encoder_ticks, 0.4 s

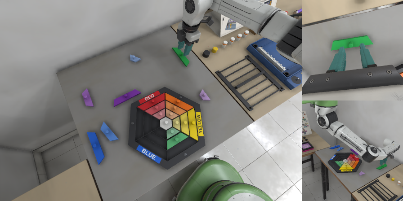R joints 82 62 -89 75 -117 84 100, 737 -320 58, 0 1 -100, -96 28 0, 38. Torso joints 530. Base. Head -45 66. Camera 484 153 607, 29 -29 -91, -71 -71 0
2985,2748,1036,2901,713,3003,3186,38,530,0,0,2048,1536,2798

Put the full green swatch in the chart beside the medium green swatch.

2974,2745,1037,2880,706,2994,3190,38,530,0,0,2048,1536,2798
